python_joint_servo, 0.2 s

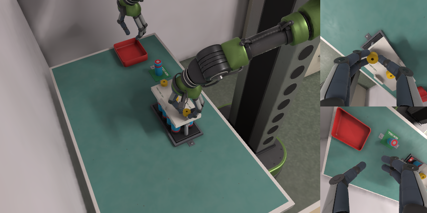R joints 1 -20 103 -36 -62 -115, 363 -285 904, 0 0 -100, -58 82 0, 35, tips 0 -26 145, 12 26 146, -12 26 146. L joints -14 -20 92 30 -41 132, 347 115 842, 0 0 -100, 71 -70 0, 17, tips 0 17 145, 12 -17 146, -12 -17 146. Torso joints 829. Base. Camera 635 618 1557, -24 -60 -76, -90 43 -6
right.servo_j([0.025, -0.353, 1.804, -0.626, -1.079, -2.011])
right.gripper.move(0.035)
right.move_thumb(0.000, -0.026, 0.145)
right.move_index(0.012, 0.026, 0.146)
right.move_middle(-0.012, 0.026, 0.146)
left.servo_j([-0.251, -0.345, 1.609, 0.526, -0.707, 2.304])
left.gripper.move(0.017)
left.move_thumb(0.000, 0.017, 0.145)
left.move_index(0.012, -0.017, 0.146)
left.move_middle(-0.012, -0.017, 0.146)
torso.move(0.829)
base.move(0.000, 0.000, 0.000)

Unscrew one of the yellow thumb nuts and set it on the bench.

right.move_thumb(0.000, -0.027, 0.145)
left.servo_j([-0.187, -0.370, 1.682, 0.583, -0.825, 2.168])
left.gripper.move(0.002)
left.move_thumb(0.000, 0.007, 0.141)
left.move_index(0.012, -0.009, 0.144)
left.move_middle(-0.012, -0.011, 0.144)
